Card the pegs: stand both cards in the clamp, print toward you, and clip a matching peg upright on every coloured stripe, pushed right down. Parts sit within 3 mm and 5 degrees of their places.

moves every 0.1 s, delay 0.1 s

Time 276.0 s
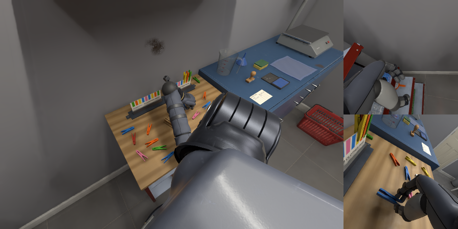C552 R521657386499600507593498536009t515534623i523558625m507557624r491540562l480539556e520634299 L348616222500600500593500464036t515479624i524428625m506427625r490460566l479461560e401573138 E442552

R484466526500474485500r500500497l500500498
R483474524499470480500
R484480520499469477500r499501497l500501498e524494518
R485483516499470475500e526493516
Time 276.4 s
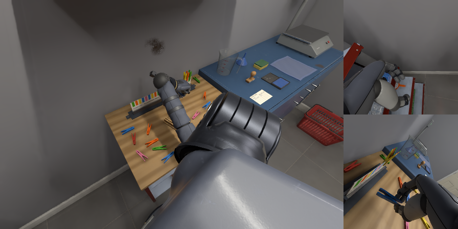C552 R515642397522597510568478570008t515534623i523557625m507557624r491540559l479539553e524632308 L348616222500600500593500464036t515479624i524428625m506427625r490460566l479461560e402573138 E442552

R487486512498472473500e525493514
R489489510497474472500r500501499l500501499
R490491508497475470500
R491492506497477469500
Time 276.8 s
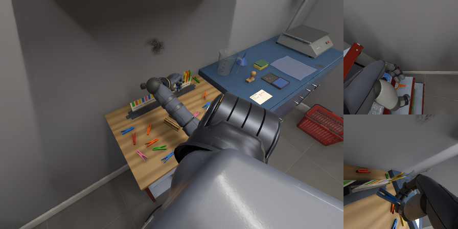C552 R511636403554581522520462590008t515534623i523557625m507557624r490541557l479541552e535628315 L348616222500600500593500464036t515479624i524428625m506427625r490460566l479461560e401573138 E442552

R493493505497479468500r500501499l500501499
R495494504497480467500t503521492i498487495m498490495
R497495504497482466500t503519493m498491496r499501499
R499495504498484465500t503521492m499490496r499501499e523484515
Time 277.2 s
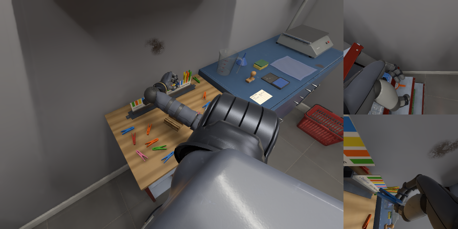C552 R509632405578548540472469591008t515534623i523558625m506557624r490542556l478542551e544624321 L348616222500600500593500464036t515479624i524428625m506427625r490460566l479461560e401573138 E442552

R500494506498486465500t502517494i499488496m500492497
R499490511498488467500t502518494m500492496r500501500
R495485523499493480500
R492483533i498489496
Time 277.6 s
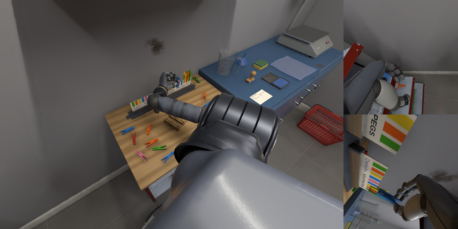C552 R508627410583508555445494583010t515532624i524557626m506558625r490543556l478542551e552617327 L348616222500600500593500464036t515479624i524428625m506427625r490460566l479461560e401573138 E442552

R496492530499500500500t503521492m499490495
R501503521t503524491i497488495m499489495
R502505510500499500500t503526490i497487494m499488494
Ri497486494
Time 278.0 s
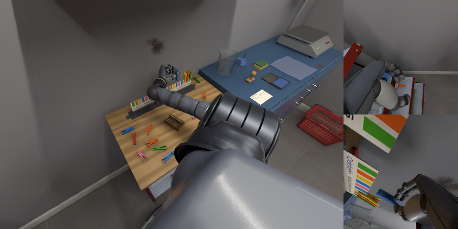C552 R507624422583507556445495583010t515533624i524557625m506558625r490543556l478542551e549614333 L348616222500600500593500464036t515479624i524428625m506427625r490460566l479461560e402573138 E442552

hold
Rt504525490
hold
hold
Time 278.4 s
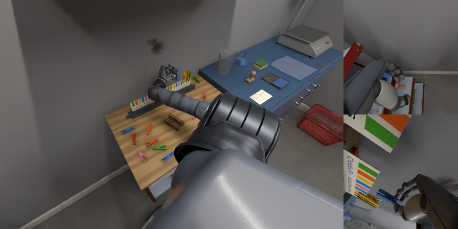C552 R507624422582507556444495583009t515533624i524557625m505557625r490543556l478542551e548614333 L348616222500600500593500464036t515479624i524428625m506427625r490460566l479461560e401573138 E442552

hold
R507503503
R513505507500500499500
R516507510
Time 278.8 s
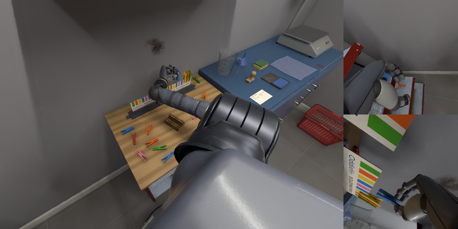C552 R509625423582507556444495583008t515534624i524557625m505557625r490543556l478542551e549614333 L348616222500600500593500464036t515479624i524428625m506427625r490460566l479461560e402573138 E442552

R516507511
R512509508
R507511504
R503512501
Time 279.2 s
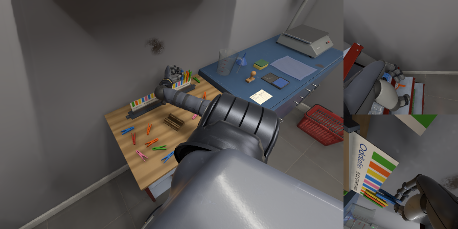C552 R515629427583506556444495583008t515534624i524557625m505557625r490543556l478542551e552612333 L348616222500600500593500464036t515479624i524428625m506427625r490460566l479461560e401573138 E442552

R500511500
R499509500
R500506500
hold
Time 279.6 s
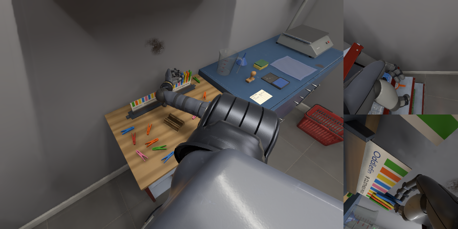C552 R515633427582506556444496583008t515534624i524557625m505557625r490543556l478542551e551613332 L348616222500600500593500464036t515479624i524428625m506427625r490460566l479461560e401573138 E442552

hold
hold
R500499500t504520493i497489496m500492496
Rt503516494i498490496m500493497
R500501500t503514496i498491497m500494498
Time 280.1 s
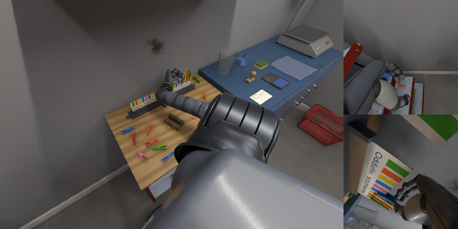C552 R515634427582506556444496583009t515533624i524557625m506557625r490543556l478542551e551614332 L348616222500600500593500464036t515479624i524428625m506427625r490460566l479461560e401573138 E442552

R500503500t502513496i499491497m500495498
R500504500t502513496i498492497
R500504500t501513496i498493497m500495497
hold
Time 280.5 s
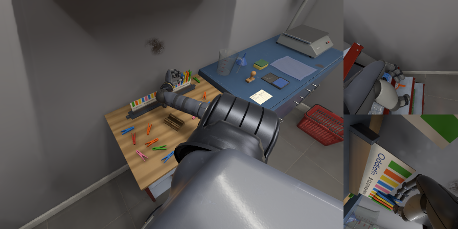C552 R515635427582506556444495583013t516530624i524558626m506559626r490543556l478542551e551614332 L348616222500600500593500464036t515479624i524428625m506427625r490460566l479461560e401573138 E442552

Rt501512497i499493498m500495498
Ri499493498
Rm500495498
Rt502512497i499494498
R500501500500500499500t501509498i499495499m500497499
R500500500t500503500i500498500m500499500
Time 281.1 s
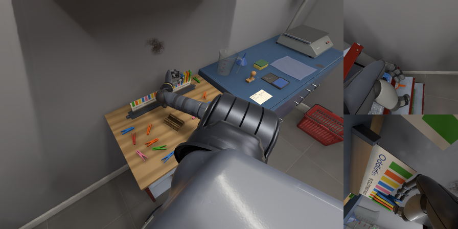C552 R515635427582506556444495583013t515530624i524558626m506559625r490543556l478542551e551614332 L348616222500600500593500464036t515479624i524428625m506427625r490460566l479461560e401573138 E442552

Rt500499500i500501500m500501500
R500499500t500498500i500502500m500502500
R499498499t500497499i500503499m500503499
R492492494t500496500i500504500m500504500
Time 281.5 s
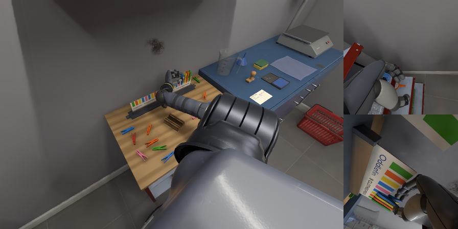C552 R515635427582506556444496583017t515528625i524559626m506560626r490543556l478542551e551614332 L348616222500600500593500464036t515479624i524428625m506427625r490460566l479461560e401573138 E442552

R486486487t500490500i500513500m500512500r500498504l500498504e498500501
R493482475500500501500t500494500i500512500r500499504l500499503e510498497
R506482467498500503500r500498507l501498506
R515488468490500513500r500500504l501499503
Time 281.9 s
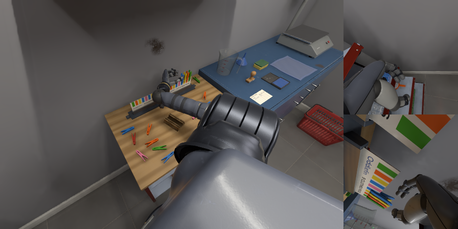C552 R512630421582506556444496583035t515520625i524570626m507571626r490541559l478540553e552614331 L348616222500600500593500464036t515479624i524428625m506427625r490460566l479461560e402573138 E442552

R517495474483499524500r500500503l500500502
R516501481479499529500r500500502l500500502
R515505485478498529500r500500502l501499502
R515507487478497529500t500501500r500500502l501499503
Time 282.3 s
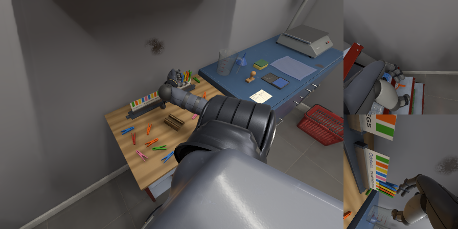C552 R517629409574543552443497582038t515520624i524573626m506573626r490541563l478540557e565612324 L348616222500600500593500464036t515479624i524428625m506427625r490460566l479461560e401573138 E442552

R517509486478497529500r500500502
R518510486477497529500r500499501
R519512485477496529500
R520515483477494527500
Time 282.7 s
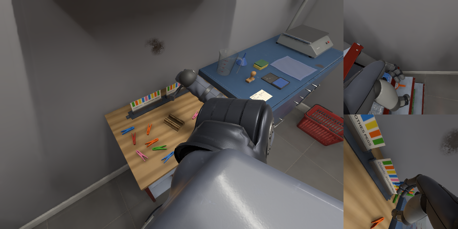C552 R524634402543584533440499580037t515521624i524573626m506573626r490541566l479539560e574612314 L348616222500600500593500464036t515479624i524428625m506427625r490460566l479461560e401573138 E442552

R522518481477492526500
R526523476479488522500
R528528471482485518500
R524532474489488511500
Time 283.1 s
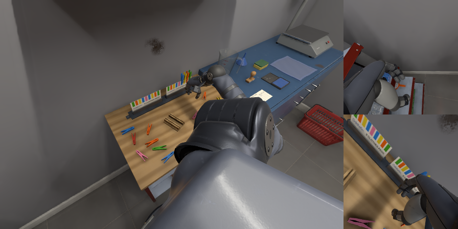C552 R533643392506600505430501572037t515521624i524573626m506573626r490540566l479539560e582610304 L348616222500600500593500464036t515479624i524428625m506427625r490460566l479461560e402573138 E442552

R517534480496492504500
R509530487499495501500
R503521494499498500500
R500511499
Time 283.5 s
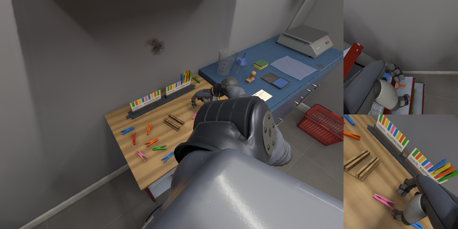C552 R540657383495600495421500561037t515521624i524573626m506573626r490540566l479539560e583611297 L348616222500600500593500464036t515479624i524428625m506427625r490460566l479461560e401573138 E442552

hold
hold
hold
hold
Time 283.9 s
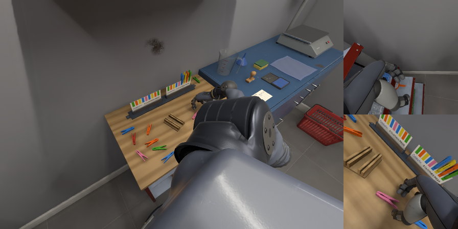C552 R540660382496600494421500561037t515521624i524573626m506573626r490540566l479539560e583612296 L348616222500600500593500464036t515479624i524428625m506427625r490460566l479461560e401573138 E442552

hold
R500506500t500505500i500494500m500494500
R500512500
R500512500t500505500i500494500m500494500
R500508500t500504500i500494500m500494500
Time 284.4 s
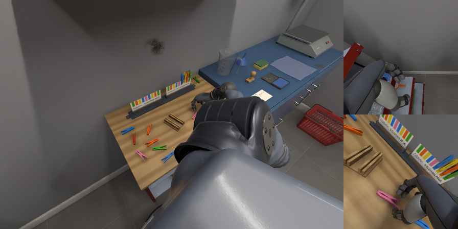C552 R540662382496600494421500561030t515524624i524569626m506569626r490540566l479539560e582613296 L348616222500600500593500464036t515479624i524428625m506427625r490460566l479461560e401573138 E442552

R500504500t500504500i500494500m500494500
Rt500504500i500494500m500494500
Rt500504500i500494500m500494500
Rt500504500i500494500m500494500
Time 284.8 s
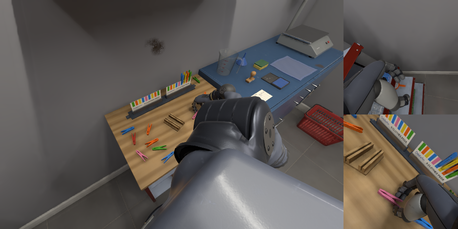C552 R540664382496600494421500561018t515529624i524562626m506562626r490540566l479539560e581613296 L348616222500600500593500464036t515479624i524428625m506427625r490460566l479461560e401573138 E442552

Rt500501499i500497499m500498499
Rt501512497i499495498m499495497r500500499l500501499
Rt502523492i498491496m499491495r500500497l500500497
R500498501t503530488i497487495m499487493l501500497
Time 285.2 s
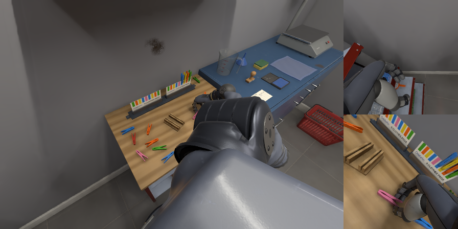C552 R540664382496600494421500561015t515529624i524558626m506559626r490540566l479539559e581613296 L348616222500600500593500464036t515479624i524428625m506427625r490460566l479461560e401573138 E442552

R498486502t503528489r500500497l501500497
R495471504i497485494m499487494r500500497l501501497
R484460512501502500500t504517494i498487495m499490496
R472455521502505498500t503512496i498489496m500493497r500500497l500500498
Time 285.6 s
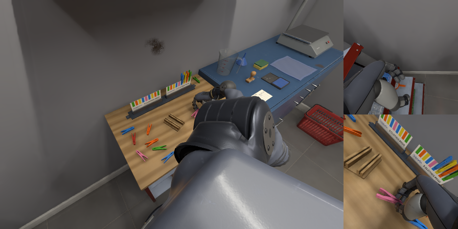C552 R539658383496600494421500561004t514537622i523557625m506556624r490540562l479539556e583612298 L348616222500600500593500464036t515479624i524428625m506427625r490460566l479461560e401573138 E442552

R463457527507511493500t504513495i498490496m500494497r500501497l500500498
R460464528514515487500t503515495l500500498e488498529
R463471524520514480500t503518494r500501498l500501498e484500528
R467476518524511475500m500493497r500501498
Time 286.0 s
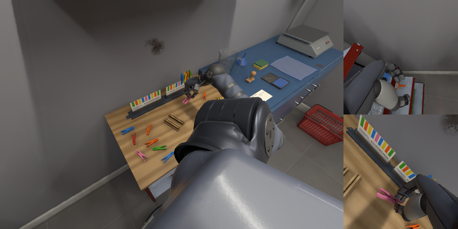C552 R525641394507600505431501572007t514534623i523557625m506556624r490541558l479540553e580609310 L348616222500600500593500464036t515479624i524428625m506427625r490460566l479461560e401573138 E442552

R472480515526508472500t504521492i498488495m500491496l500501499
R475484514526506470500t503519493i499489496m500492496r499501499l500501499
R478487514526505469500t503516494i499490496m499493497r499501499
R480489513525504468500
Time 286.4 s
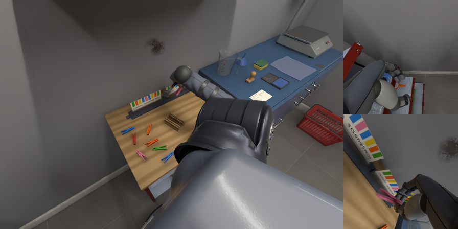C552 R514631403548580536441498581007t514535623i523557625m507556624r490542557l478541551e572608324 L348616222500600500593500464036t515479624i524428625m506427625r490460566l479461560e401573138 E442552

R481491513525503467500r500501499
R481492514524503468500
R483494517520502473500
R485497520515501479500
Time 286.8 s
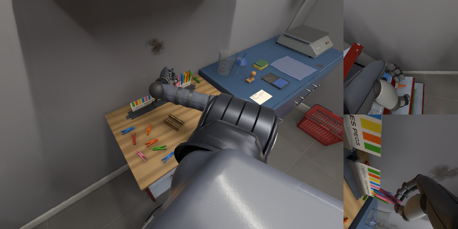C552 R506625410578531554445495583007t514534623i524557625m506556625r490543556l478541551e557607336 L348616222500600500593500464036t515479624i524428625m506427625r490460566l479461560e402573138 E442552

R492502520508500488500t504518493
R499506517
R502506510t503517494
hold
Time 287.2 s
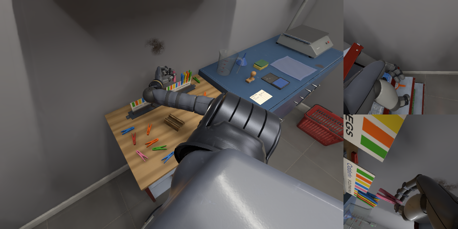C552 R503624418583507555445495583007t515535623i524557625m506556625r490543556l478541551e548609339 L348616222500600500593500464036t515479624i524428625m506427625r490460566l479461560e402573138 E442552

hold
hold
R506502503500500499500
R512505507500500498500
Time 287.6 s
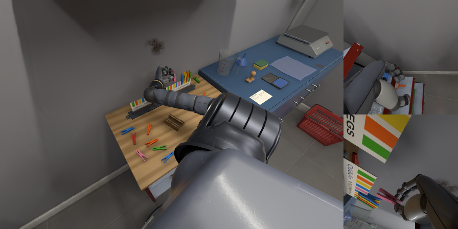C552 R503625419583507556444495583007t514534623i524557625m506556625r490543556l478541551e548609339 L348616222500600500593500464036t515479624i524428625m506427625r490460566l479461560e402573138 E442552

R516507510
R516508510
R512509507
R507511504
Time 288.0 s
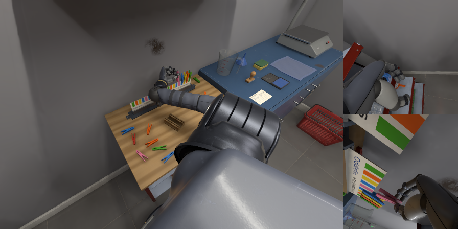C552 R509627423583506556444496583007t514534623i524557625m506556625r490543556l478541551e551607339 L348616222500600500593500464036t515479624i524428625m506427625r490460566l479461560e401573138 E442552

R502511502
R500511500
R500508500
R500506500
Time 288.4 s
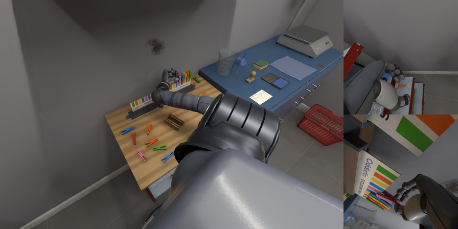C552 R511632424583506556444496583007t514534623i524557625m506556625r490543556l478541551e551608338 L348616222500600500593500464036t515479624i524428625m506427625r490460566l479461560e402573138 E442552

hold
hold
hold
Rt503513496i498492497m500495497
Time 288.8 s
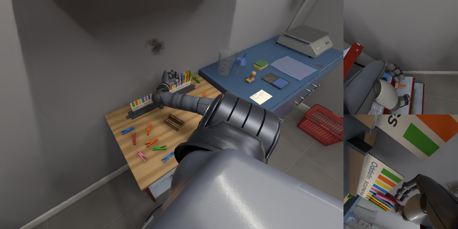C552 R511634424583506556444496583007t514534623i524557625m506556625r490543556l478541551e550609338 L348616222500600500593500464036t515479624i524428625m506427625r490460566l479461560e401573138 E442552

Rt503510497i498493497m500496498
R500501500t503508498i498494498m500497499
R500503500t503508498i499494498m500497499
R500504500t502509498i499494498m500497499
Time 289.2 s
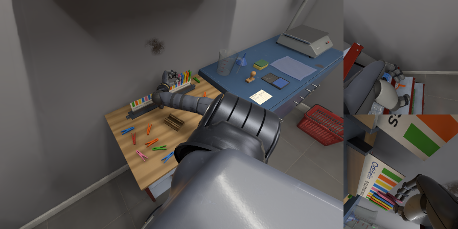C552 R511634424583506556444496583012t516531624i523558625m506558626r490543556l478541551e550609338 L348616222500600500593500464036t515479624i524428625m506427625r490460566l479461560e401573138 E442552

R500503500t501509497i499495498
R500502500
Rt501509498
Rm500497498
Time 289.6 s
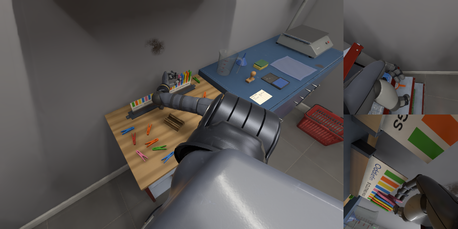C552 R511635424583506556444496583014t515530624i523558625m506559626r490543556l478541551e550609337 L348616222500600500593500464036t515479624i524428625m506427625r490460566l479461560e401573138 E442552

hold
Rt501507498i500497499m500497499r500500501
Rt500502500i500499500m500499500r500500501
R500499500t500499500i500501500m500500501r500500499
Rt500498500i500502500m500502500r500500499
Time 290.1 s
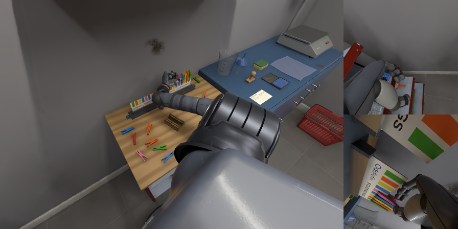C552 R511635424583506556444496583015t515530625i524558625m507560626r490543556l478541551e550609337 L348616222500600500593500464036t515479624i524428625m506427625r490460566l479461560e401573138 E442552

R499498499t500497500i500503500m500503500
R492492494t500496500i500504500m500504500
R485486486t500491500i500512500m500512499r500500503l500500503
R491483473t500494500r500499503l500499503
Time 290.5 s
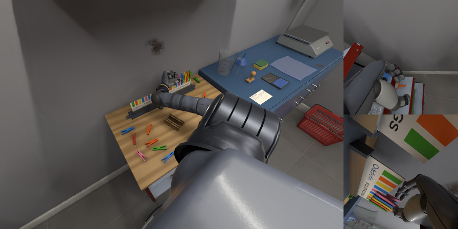C552 R509634423583506556444496583021t515526625i524562625m507563626r490543556l478541551e549609337 L348616222500600500593500464036t515479624i524428625m506427625r490460566l479461560e401573138 E442552

R501483459i500508500r500498507l501498506e519496496
R506489446r500499504l500499503
R504498439499500499500r500500504
R495505440497497500500r500500502l500500502
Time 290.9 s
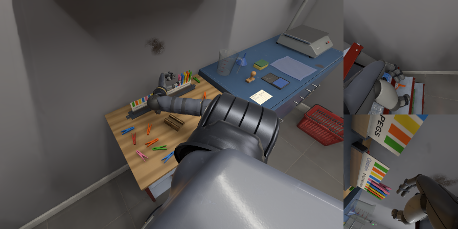C552 R508627406582506556444496583038t515520625i524572625m507573625r490541562l478540556e556609335 L348616222500600500593500464036t515479624i524428625m506427625r490460566l479461560e402573138 E442552

R484508447495492501500r500500502e506514480
R467507462489483501500r500500502e503512483
R453506477484475501500r500500502l501500502
R447504482482471501500
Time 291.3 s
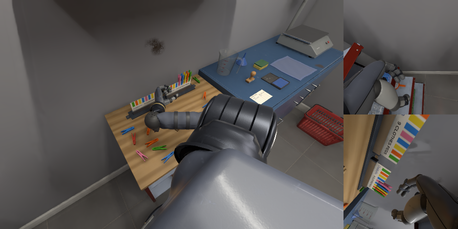C552 R500630384573513567432503574038t515520625i524572625m507573625r490541564l478540558e560613327 L348616222500600500593500464036t515479624i524428625m506427625r490460566l479461560e402573138 E442552

R447503480481470500500r500499501
R449503474481469498500
R452503469481469497500
R456503464482469496500
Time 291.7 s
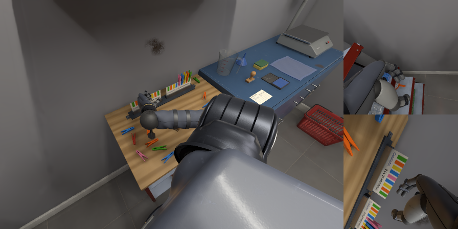C552 R476633375539534586408519534038t515520625i524572625m507573625r490540566l479540559e558611330 L348616222500600500593500464036t515479624i524428625m506427625r490460566l479461560e401573138 E442552

R461502460482468495500e494484520
R467504456482467493500e494482521
R473504453483467492500e493482519
R481504451484467491500
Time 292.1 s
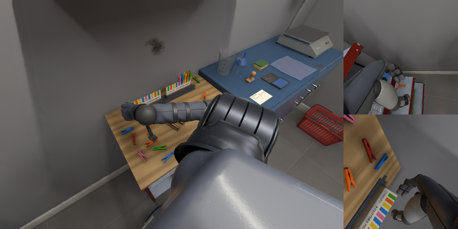C552 R457635358502555583406530482038t515520625i524572625m507573625r490540566l479540559e555606338 L348616222500600500593500464036t515479624i524428625m506427625r490460566l479461560e401573138 E442552

R488505449485467490500
R496506449485467489500
R504507450485467488500
R513508454486467486500
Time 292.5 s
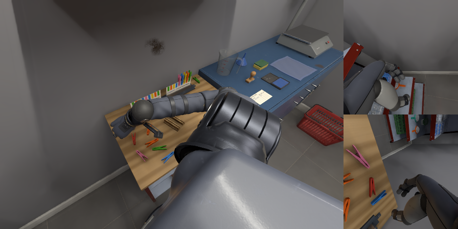C552 R451638335475574563432533434038t515520625i524572625m507573625r490540566l479540559e552599345 L348616222500600500593500464036t515479624i524428625m506427625r490460566l479461560e401573138 E442552

R520508458487466485500
R527509463488466484500e493495506
R533511469489467483500e493499503
R539513477490467482500e493500503
